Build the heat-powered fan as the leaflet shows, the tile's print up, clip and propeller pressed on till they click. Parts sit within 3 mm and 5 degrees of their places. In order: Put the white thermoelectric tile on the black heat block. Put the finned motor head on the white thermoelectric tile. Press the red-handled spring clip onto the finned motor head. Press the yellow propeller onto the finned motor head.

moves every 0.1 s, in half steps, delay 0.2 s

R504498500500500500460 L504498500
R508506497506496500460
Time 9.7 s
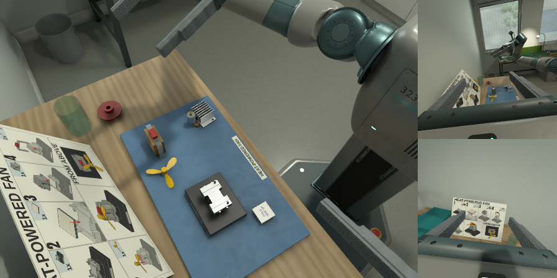C559 R469584356430534437435505576128e499619457 L518582268443513581582499557128e598647216

R515520489516492499460
R525538478530484498468
R538554468540476495500
R548566463549470493500e572346561
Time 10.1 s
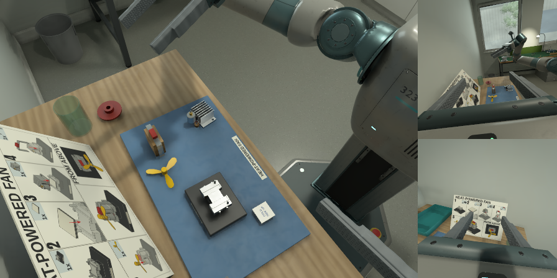C559 R471589354434541437430497572060e500615459 L517582268443513581582499557128e598647216

R561580454555460491500e575322543
R576592441559450490500
R589598429559442488500
R597596426555438487500
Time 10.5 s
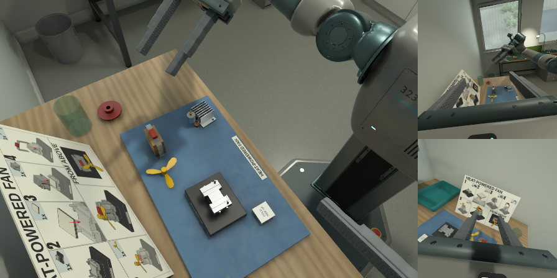C559 R481602346450563441416481551060e513587467 L518582269443513581582499557128e598647216

R601594424547436487500
R603590422541436485500
R603586422533438484500
R605582422529440484500
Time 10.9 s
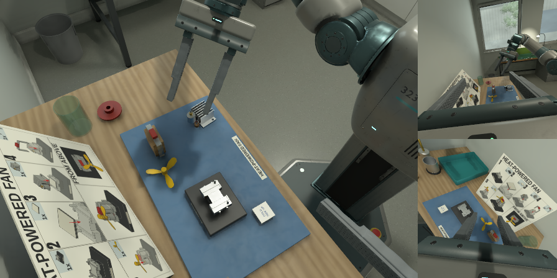C559 R495616335472580448404478518060e514560455 L518582268443513581582499557128e598647216

R605582424523444483500
R605582424519446483500
R603586426513450483500
R601588430511452483500
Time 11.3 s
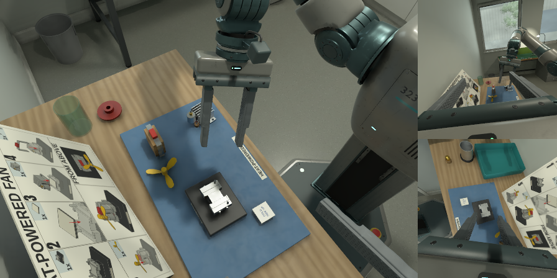C559 R511630322495590456402486483060e507547434 L518582268443513581582499557128e597647216

R594594436507458484500
R588600439505464486500e429534359
R575608449503472488500e420568373
R561614458500480492500e423580385
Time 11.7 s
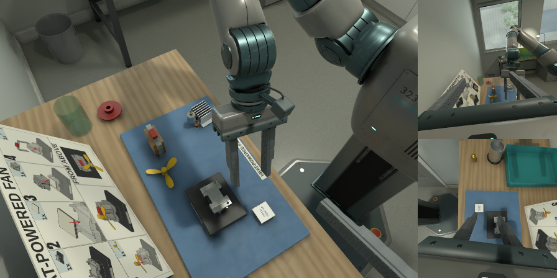C559 R526646311513592463409496460060e498546410 L518582268443513581582499557128e597647216

R542602473498488494500
R527580486
R516548495
R508524499
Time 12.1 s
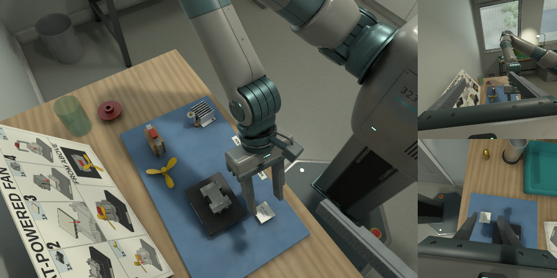C559 R533663305519592465413500452060e488556393 L517582268443513581582499557128e598647216

R504508500
hold
hold
hold
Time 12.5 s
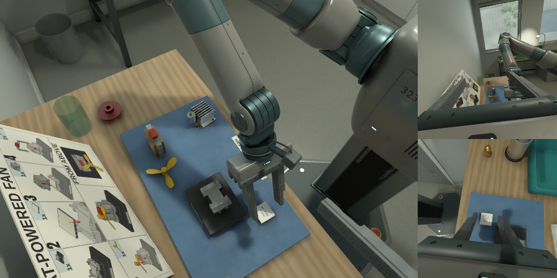C559 R534666305520591464413500451060e487557391 L518582268443513581582499557128e598647216

hold
hold
R504498500
R504496500
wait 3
R504514500500498500500
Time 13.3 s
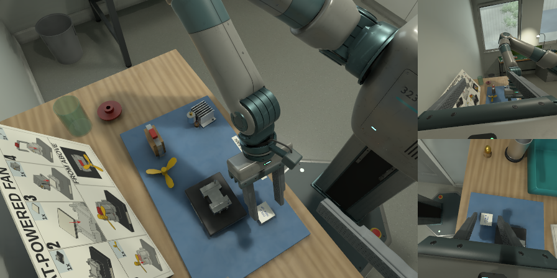C559 R534666305520591464413500451060e487557391 L518582268443513581582499557128e598647216

R506530498
R506542498502498500500
R504542498
R502534500
R502524500
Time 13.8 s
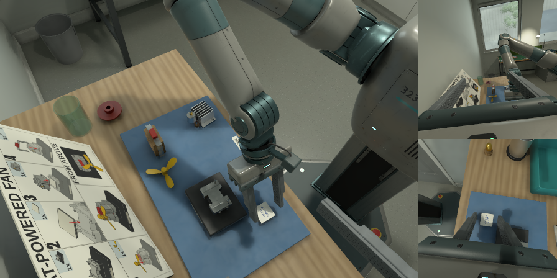C559 R535671304520591465413500450060e485560387 L518582268443513581582499557128e598647216

hold
hold
hold
R504500500500498500460
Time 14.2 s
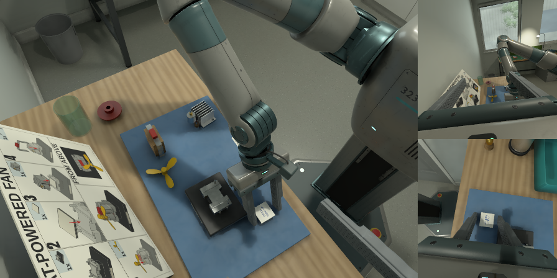C559 R534675304520592465413501450060e484562385 L518582268443513581582499557128e598647216

R504498500500498500460
R502498500500500500460
R502498500500500502490
R502498500500500502490
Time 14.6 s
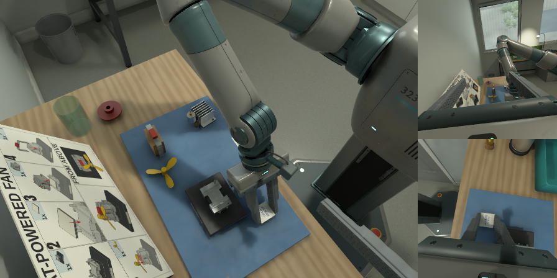C559 R535675304521592465414501450039e484562385 L518582268443513581582499557128e598647216

R504498502500500500490
hold
R502500502
hold
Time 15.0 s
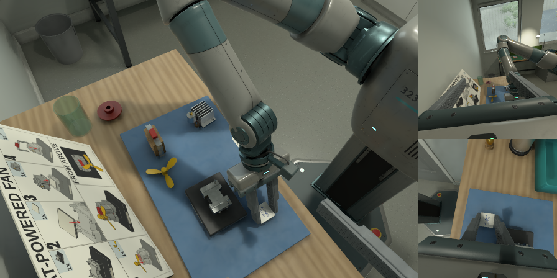C559 R535675304520592465413500450039e484562385 L518582268443513581582499557128e598647216

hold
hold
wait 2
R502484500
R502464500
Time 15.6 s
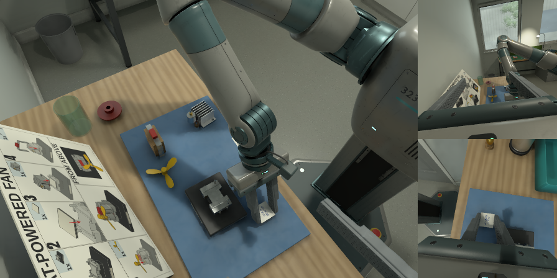C559 R534675304521592465413501450039e484562385 L518582268443513581582499557128e598647216

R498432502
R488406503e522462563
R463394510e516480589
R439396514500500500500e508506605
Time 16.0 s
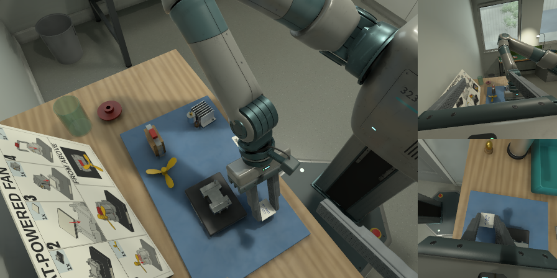C559 R533666304520592465413500450039e487557390 L518582268443513581582499557128e598647216

R411418520
R392446525
R390484525500502500500
R398512524
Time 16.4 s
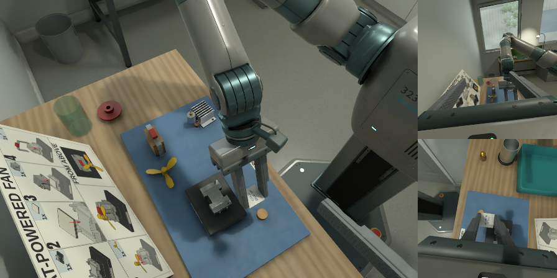C559 R518651308521591465413500450039e488560408 L518582268443513581582499557128e598647216

R429532516
R459538509
R484534503
R496524502
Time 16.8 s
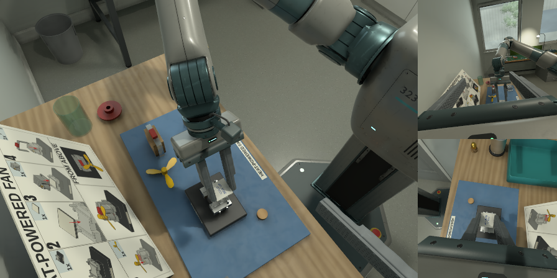C559 R506656311520591465413500451039e486567415 L517582268443513581582499557128e598647216

hold
hold
hold
hold
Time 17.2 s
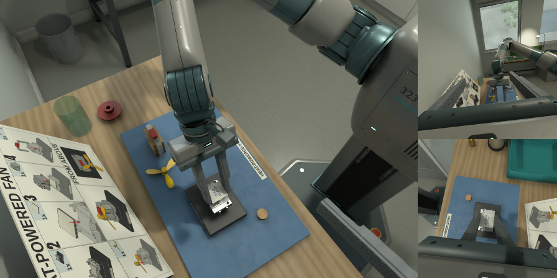C559 R505658311520592465413500451039e486568414 L518582268443513581582499557128e598647216

R502502498498500500500
R502506498494500502500
R502510498492500501500
R502510498490500503500
R502510498490500503500
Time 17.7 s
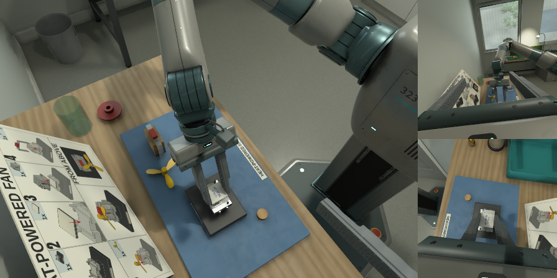C559 R505660310520591463413499451039e485569415 L518582268443513581582499557128e598647216

R504510498492500501500
R504510498494500502500
R502510498
R502508502
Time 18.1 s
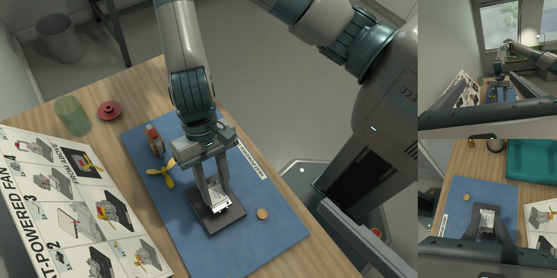C559 R505662310518589458413495451039e485571417 L518582268443513581582499557128e598647216

R504504506
R505502510504500498500
R505502508510498497500
R504504504514498497500
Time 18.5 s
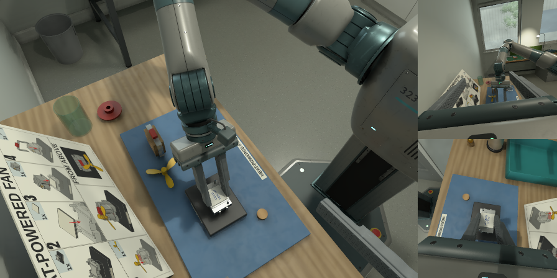C559 R505663311518589458413495451039e485572418 L518582268443513581582499557128e598647216

R504504502514500497500e492494467
R504504502510500499500
R504502502
hold
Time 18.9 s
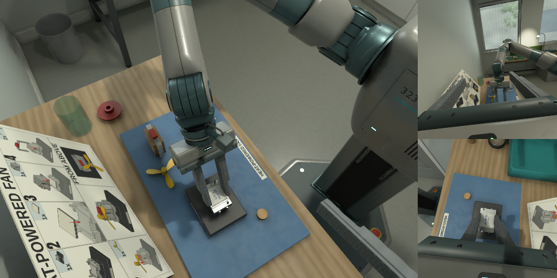C559 R506664311520591464413500451039e484570414 L518582268443513581582499557128e598647216

hold
R502498500500500500500
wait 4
R502498500500500500521
hold
hold
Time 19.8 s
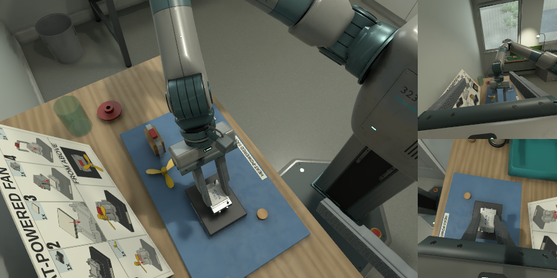C559 R505664311520591464413500451047e484570414 L518582268443513581582499557128e598647216

hold
R504490500
R504478502502500500500
R504460504
R504440504
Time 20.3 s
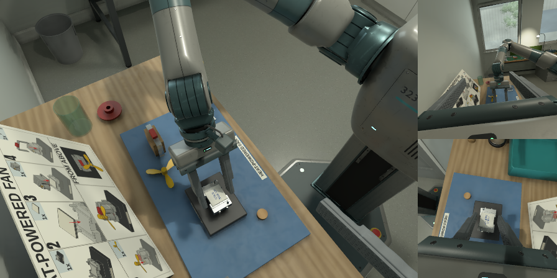C559 R505663311520591464413500451060e484570414 L518582268443513581582499557128e598647216

R501434520506512498500
R497440552516530493500
R493458586525552490500
R487474615531568490500e537486576
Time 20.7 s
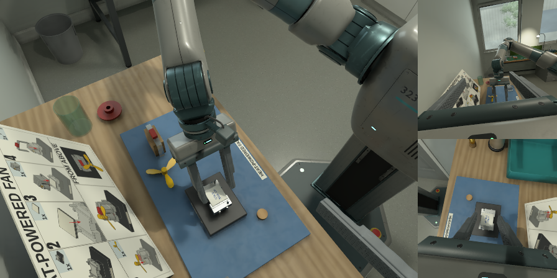C559 R505654313520592466411502454060e488566418 L518582268443513581582499557128e598647216

R484486631533576490512
R483494641535580492500
R483500643532580494500
R483506643532580498500
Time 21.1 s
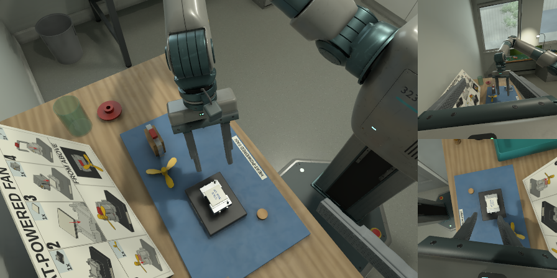C559 R502650334514596476401513497072e495565433 L518582269443513581582499557128e598647216

R483510643530580500500
R483514641530582502500e537558586
R486524635528580504500
R486534625526576506500
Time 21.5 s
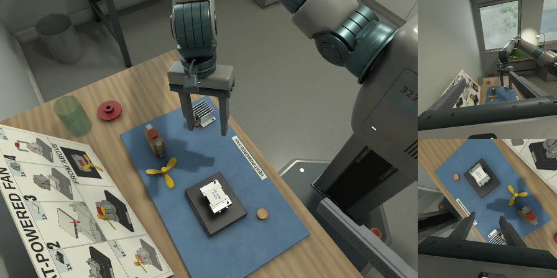C559 R499651358506599487411512544072e502573451 L518582268443513581582499557128e598647216

R487542605522566507500
R492544572516546505500
R497538542512526505500
R501524520508512502500
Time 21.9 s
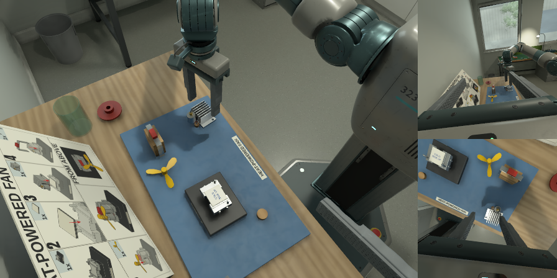C559 R497657375501600496432504573072e506590462 L518582269443513581582499557128e598647216

hold
hold
hold
hold
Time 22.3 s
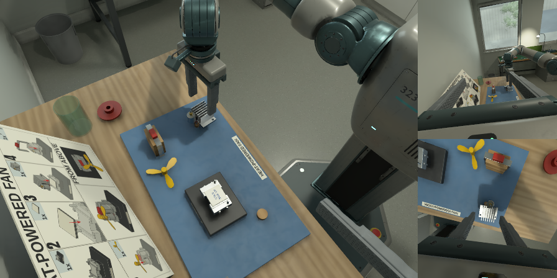C559 R497661378500600500438500579072e506592462 L518582268443513581582499557128e598647216

hold
R500518502
R498540504
R498556504e494534504
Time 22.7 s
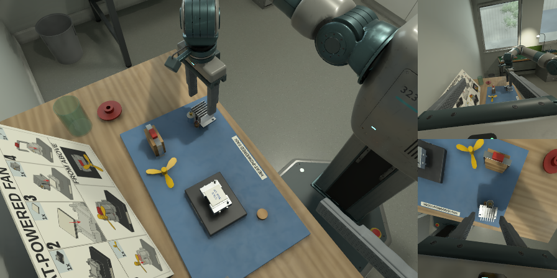C559 R497661378500600500438500579072e506592462 L518582268443513581582499557128e598647216

R498558504500502500500e496510500
R500544504e498496498
R502530502
R502514500
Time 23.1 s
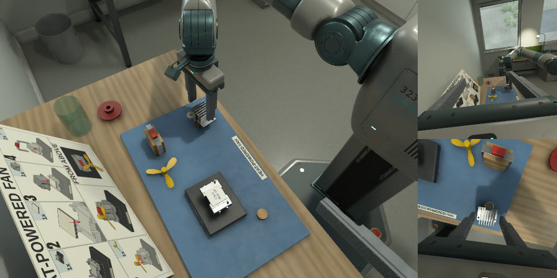C559 R496670379500600500439500579072e505596462 L517582269443513581582499557128e598647216

hold
hold
R504498502498500500460
R504498502498500500460
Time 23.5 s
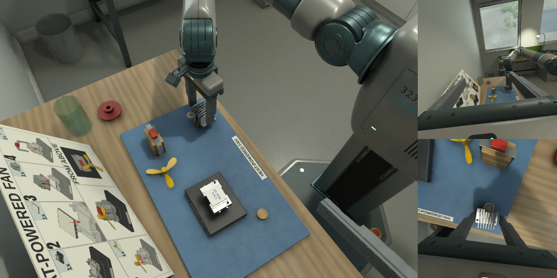C559 R496673379500600500439500579072e505596462 L518582268443513581582499557128e598647216

R504498502500500500460
R502498502500500500490
R502498500500500502490e498502500
R502498500500500502490e498498498
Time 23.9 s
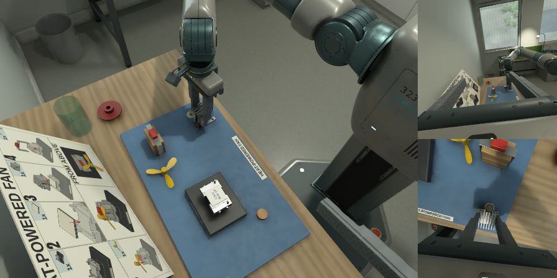C559 R496673379501600500439500579045e505597463 L518582268443513581582499557128e598647216

hold
hold
hold
hold
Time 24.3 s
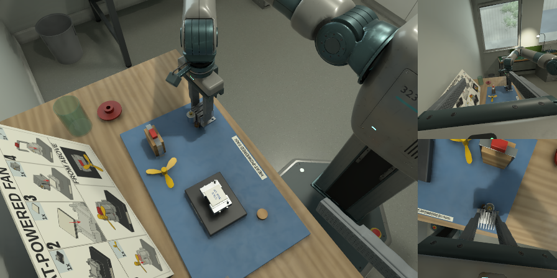C559 R496673379500600500439500579045e505596463 L518582268443513581582499557128e598647216

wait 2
R502482502
R502464500
R505446488e501442488
R508436474500502500500
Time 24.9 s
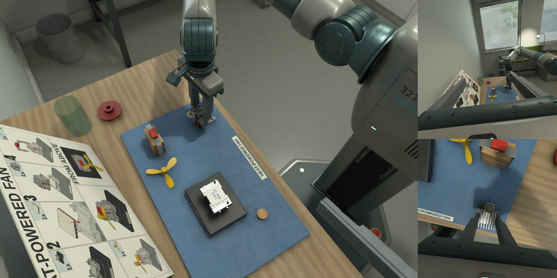C559 R496670378500600500439500579045e505595463 L517582268443513581582499557128e598647216

R508432464
R510436442500504498500
R513442419498506500500
R515450395498506500500
